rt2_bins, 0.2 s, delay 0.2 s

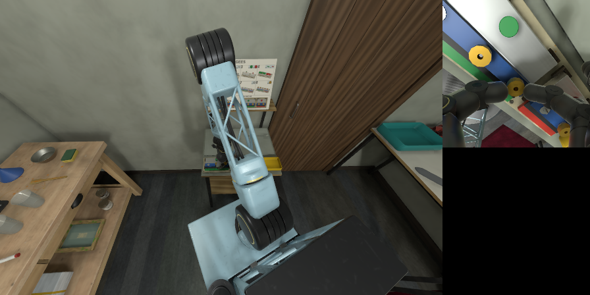R 511 -101 48, 4 -10 -99, 35 -93 11, 18, tips 0 -22 158, 30 94 176, 0 19 161, -30 95 176. Camera 9 171 936, 57 -27 -78, -43 -90 0

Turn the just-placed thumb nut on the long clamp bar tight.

0 128 128 128 128 128 128 213 128 128 128 128 139 122 128 128 128 128 135 123
